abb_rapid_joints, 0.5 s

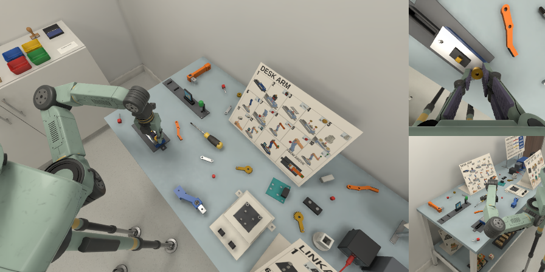R joints -47 103 68 133 65 97 -99, 519 -121 64, 0 0 -100, 16 -99 0, 22. Torso joints 590. Base. Camera 177 -476 795, 47 18 -86, 27 -96 -5
MoveAbsJ [-47.4,102.8,67.5,132.9,65.0,97.1,-98.6], vmax, fine, tool0;
g_MoveTo 22.2;
Set_torso [590.0];
Set_base [0.0,0.0,0.0];

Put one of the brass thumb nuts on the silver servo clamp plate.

MoveAbsJ [-46.6,101.2,67.0,133.0,65.9,98.7,-35.0], vmax, fine, tool0;
g_MoveTo 0.8;
Set_base [0.1,0.0,0.0];
